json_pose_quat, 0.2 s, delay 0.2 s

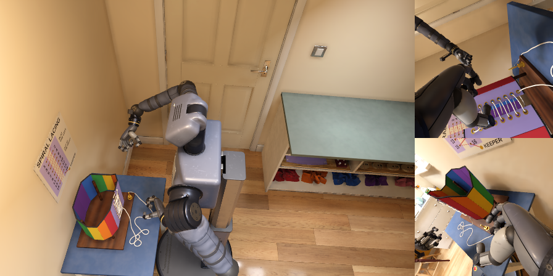R 380 -284 253, -48 79 -38, 87 38 -31, 29, tips 16 17 107, 16 77 108, 6 44 74, -10 40 66, -21 39 59. L 278 9 184, 94 -8 -32, 7 100 -4, 28, tips 16 -17 107, 16 -77 108, 6 -43 74, -10 -40 66, -21 -39 59. Base. Camera 46 649 1600, -4 -61 -79, -100 -3 7
{"right": {"position": [0.380, -0.284, 0.253], "rotation": [0.526, -0.522, -0.644, -0.188], "gripper": 0.029, "thumb": [0.016, 0.017, 0.107], "index": [0.016, 0.077, 0.108], "middle": [0.006, 0.044, 0.074], "ring": [-0.010, 0.040, 0.066], "little": [-0.021, 0.039, 0.059]}, "left": {"position": [0.278, 0.009, 0.184], "rotation": [0.581, 0.015, 0.813, -0.037], "gripper": 0.028, "thumb": [0.016, -0.017, 0.107], "index": [0.016, -0.077, 0.108], "middle": [0.006, -0.043, 0.074], "ring": [-0.010, -0.040, 0.066], "little": [-0.021, -0.039, 0.059]}, "base": [0.000, 0.000, 0.000]}

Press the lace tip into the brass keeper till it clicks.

{"right": {"position": [0.380, -0.283, 0.253], "rotation": [0.526, -0.523, -0.644, -0.189], "thumb": [0.015, 0.017, 0.107], "index": [0.016, 0.077, 0.107], "little": [-0.022, 0.039, 0.059]}, "left": {"position": [0.278, 0.010, 0.183], "rotation": [0.582, 0.015, 0.812, -0.036], "thumb": [0.016, -0.017, 0.106]}}
